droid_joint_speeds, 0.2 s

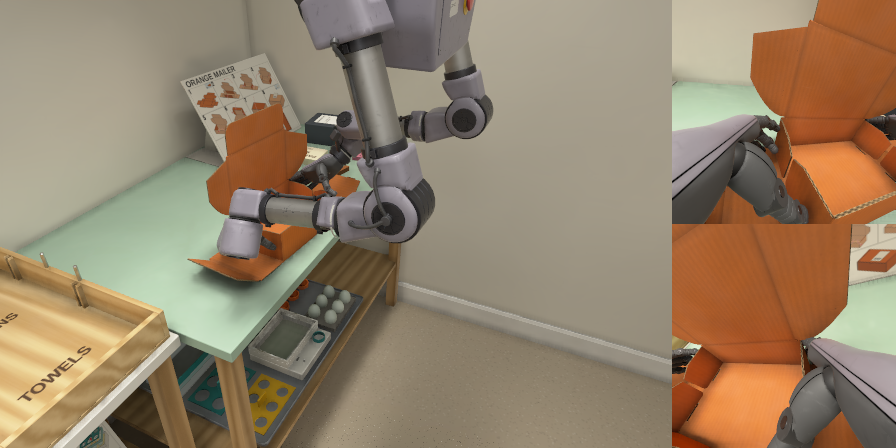R joints -27 -2 109 43 -56 11, 286 -103 792, -12 79 -61, 96 -7 -29, 96, tips 15 -38 106, 29 135 102, 5 134 105, -19 133 102, -45 126 81. L joints -27 4 108 57 -51 -13, 296 123 794, -8 -71 -70, -99 11 0, 93, tips 14 -3 126, 28 -125 112, 5 -98 126, -16 -109 120, -40 -103 102. Torso joints 624. Base. Camera -287 881 1430, 37 -76 -53, -90 -44 -1

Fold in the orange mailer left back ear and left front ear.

[0.01, -0.01, -0.01, -0.01, 0.00, 0.00, 0.00, 0.000, 0.000, 0.000, 0.000, 0.000, 0.000, 0.000, 0.000, 0.000, 0.000, 0.000, 0.000, 0.000, 0.005, -0.002, 0.10, -0.10, -0.21, 0.35, -0.09, -0.16, 0.22, 0.001, -0.032, 0.007, -0.002, 0.025, 0.012, 0.000, 0.026, -0.004, 0.003, 0.025, 0.003, 0.002, 0.020, 0.010, 0.000, 0.000, 0.000, 0.00]
